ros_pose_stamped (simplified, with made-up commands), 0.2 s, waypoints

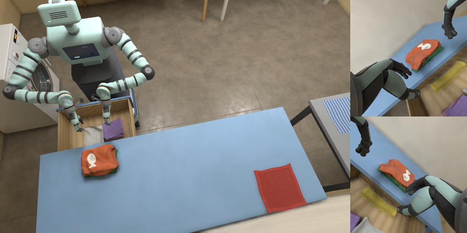R 529 -91 922, 14 13 -98, 99 0 14, 39, tips 12 13 105, 18 65 106, 4 66 105. L 523 70 922, 15 -12 -98, -99 0 -15, 40, tips 13 -13 104, 18 -66 105, 3 -66 105. Base. Camera 1150 368 2147, -42 9 -90, 21 98 0
right_pose: {position: {x: 0.5285, y: -0.0914, z: 0.9224}, orientation: {x: 0.701, y: 0.707, z: 0.096, w: 0.005}}
right_gripper: {position: 0.0395}
right_thumb: {thumb_x: 0.0122, thumb_y: 0.0135, thumb_z: 0.1046}
right_index: {index_x: 0.0179, index_y: 0.0654, index_z: 0.1057}
right_middle: {middle_x: 0.0037, middle_y: 0.0657, middle_z: 0.1054}
left_pose: {position: {x: 0.5232, y: 0.0699, z: 0.9224}, orientation: {x: -0.701, y: 0.706, z: -0.093, w: 0.012}}
left_gripper: {position: 0.0401}
left_thumb: {thumb_x: 0.0126, thumb_y: -0.0131, thumb_z: 0.1042}
left_index: {index_x: 0.0180, index_y: -0.0657, index_z: 0.1052}
left_middle: {middle_x: 0.0030, middle_y: -0.0659, middle_z: 0.1049}
base: {forward: 0.0000, left: 0.0000, turn_left: 0.000}

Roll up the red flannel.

right_pose: {position: {x: 0.5285, y: -0.0877, z: 0.9218}, orientation: {x: 0.701, y: 0.706, z: 0.095, w: 0.006}}
right_gripper: {position: 0.0393}
right_thumb: {thumb_x: 0.0123, thumb_y: 0.0134, thumb_z: 0.1046}
right_index: {index_x: 0.0179, index_y: 0.0655, index_z: 0.1057}
right_middle: {middle_x: 0.0037, middle_y: 0.0653, middle_z: 0.1054}
left_pose: {position: {x: 0.5250, y: 0.0732, z: 0.9224}, orientation: {x: -0.701, y: 0.706, z: -0.094, w: 0.010}}
left_gripper: {position: 0.0404}
left_thumb: {thumb_x: 0.0125, thumb_y: -0.0130, thumb_z: 0.1042}
left_index: {index_x: 0.0179, index_y: -0.0658, index_z: 0.1052}
base: {forward: 0.0005, left: 0.1061, turn_left: 0.003}
